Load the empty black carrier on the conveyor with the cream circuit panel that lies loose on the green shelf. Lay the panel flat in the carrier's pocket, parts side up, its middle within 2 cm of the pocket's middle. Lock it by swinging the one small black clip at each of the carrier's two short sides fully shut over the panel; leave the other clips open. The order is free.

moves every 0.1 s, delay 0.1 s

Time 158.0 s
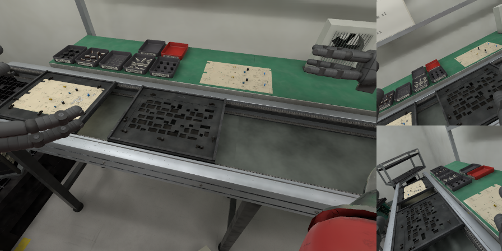C547 R573559356414507550549533580126t518426647i518574647m482574647r482426647e630574247 L439545307546507588579541455126t518574647i518426647m482426647r482574647e386603207

R500499500 L500499500
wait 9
R499501503t500504500i500496500m500496500r500504500
R498503507t500507500i500493500m500493500r500507500
R495507515t500510500i500490500m500490500r500510500
R493512524t500510500i500490500m500490500r500510500
R490517533t500509500i500490500m500490500r500510500
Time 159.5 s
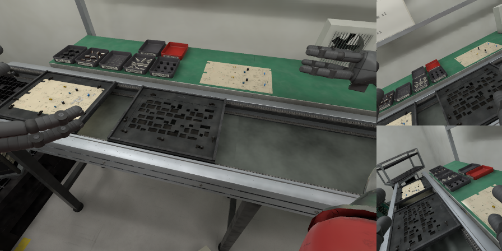C547 R571563363414507550549533581110t518437647i518563647m482563647r482437647e630575254 L439545307546507588579541455126t518574647i518426647m482426647r482574647e386603207

R488520539t500506500i500490500m500490500r500510500e499500537
R486522544t500505500i500489500m500489500r500511500e498498542
R485523546t500505500i500489500m500489500r500511500
R485523549t500507499i500489498m500489498r500511498
R485521548t500508500i500489494m500489494r500511494
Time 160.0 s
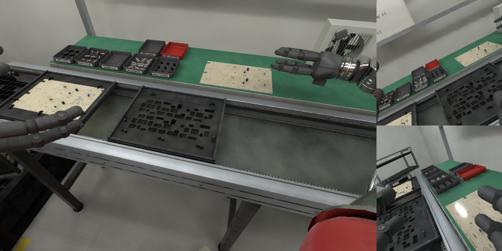C548 R563575387413507549548533581084t518447647i518547647m482547647r482453647e627575277 L439545307546507588579541455126t518574647i518426647m482426647r482574647e386603207

R486518545499501498500t500508500i500489489m500489489r500511489
R486516543498501497500t500508497i500490486m500490486r500510486e488488543
R488513537497501494500t500509493i500490489m500490489r500510489
R490509531495501491500t500509490i500490494m500490494r500510494
R490506528494501489500t500509488i500490498m500490498r500510498
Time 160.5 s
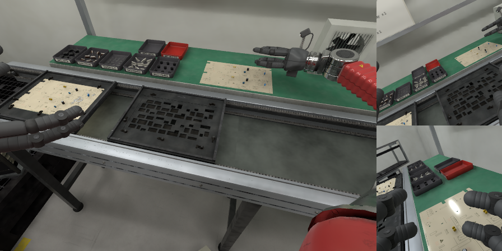C548 R556585409414516549551533579052t518462640i518529631m482529631r482471631e621568300 L439545307546507588579541455126t518574647i518426647m482426647r482574647e386603207

R492504523494502488500t500509491i500490500m500490500r500510500
R494502518494502488500t500509494i500495500m500495500r500505500
R495500515493502488500t500508498i500495500m500495500r500505500e492484517
R496498513493503486500t500508499i500496500m500496500r500504500e492488515
R496497511492503484500t500506500i500496500m500496500r500504500e491490514
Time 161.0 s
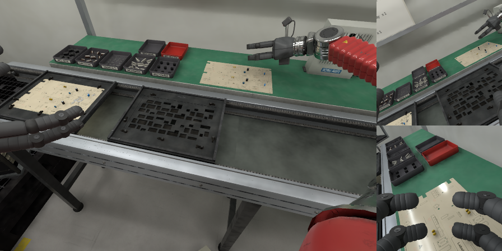C548 R553587420423541548561529574028t518475631i518519631m482519631r482481631e617558311 L439545307546507588579541455126t518574647i518426647m482426647r482574647e386603207

R496496506492503484500t500504500e491492514
R497496503492504484500t500504500
R498497499491504483500t500504500
R499497496491505483500t500502499i500495498m500495498r500505498
R500498492491505484500t500501500i500500499m500500499r500500499
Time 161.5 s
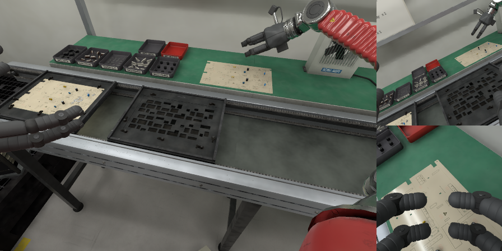C548 R552587421443570543573519565018t518482631i518516630m482516630r482484630e612554318 L439545307546507588579541455126t518574647i518426647m482426647r482574647e386603207

R501500490490505484500t500501500i500501500m500501500r500499500
R501502489490505484500
R501505488490505485500
R501507487489505486500
R501510486488506486500
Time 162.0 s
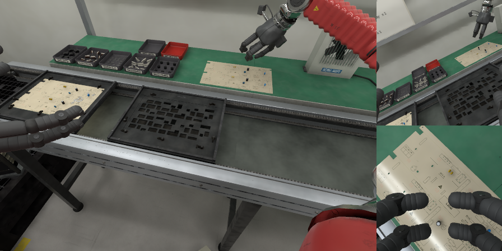C547 R553590414470590532583508555018t518483631i518517630m482517630r482483630e606553323 L439545307546507588579541455126t518574647i518426647m482426647r482574647e386603207

R501515486488506486500
R501518486487506488500
R502520488487506489500
R501521489487506490500
R500519491488505493500
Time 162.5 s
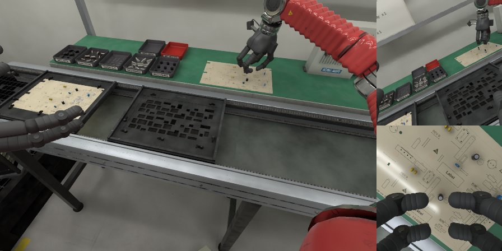C548 R554601407494599511590501544018t518483631i518517630m482517630r482483630e597557330 L439545307546507588579541455126t518574647i518426647m482426647r482574647e386603207

R501515494491504495500
R501510496494503496500
R500506497496502498500
R500502498498501499500
R500500499
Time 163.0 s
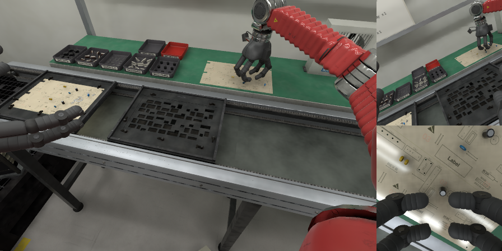C548 R555607405500600500592500539018t518483631i518517630m482517630r482483630e592558332 L439545307546507588579541455126t518574647i518426647m482426647r482574647e386603207

hold
hold
hold
hold
R501497499
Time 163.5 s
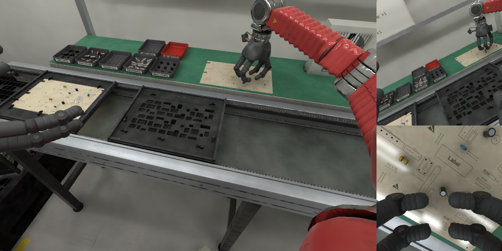C548 R555607405500600500592500539018t518483631i518517630m482517630r482483630e592558332 L439545307546507588579541455126t518574647i518426647m482426647r482574647e386603207

hold
hold
hold
R501500499
R501502499
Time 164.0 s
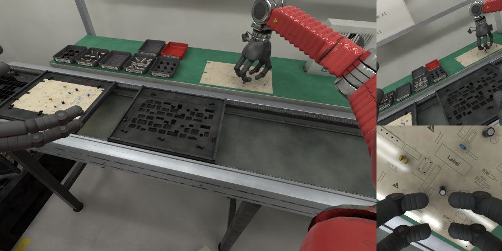C548 R555606405500600500592500539018t518483631i518517630m482517630r482483630e592558332 L439545307546507588579541455126t518574647i518426647m482426647r482574647e386603207

R502503500
R503504500
R503504499
R502504499
R501504499
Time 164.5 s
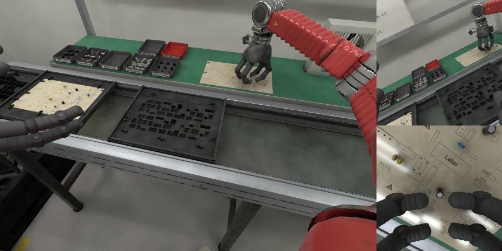C548 R556609405500600500592500539018t518483631i518517630m482517630r482483630e592559332 L439545307546507588579541455126t518574647i518426647m482426647r482574647e386603207

R501504500
R501503500
R500503499
R500503499
R500503499
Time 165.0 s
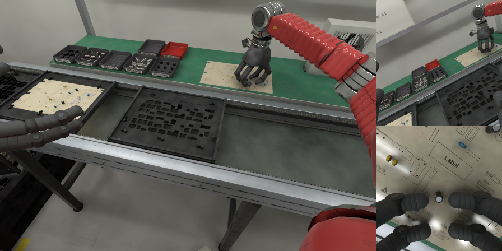C548 R556612405500600500592500539018t518483631i518517630m482517630r482483630e592560331 L439545307546507588579541455126t518574647i518426647m482426647r482574647e386603207

R500502499
R500502500
R501501500
R500499499
hold
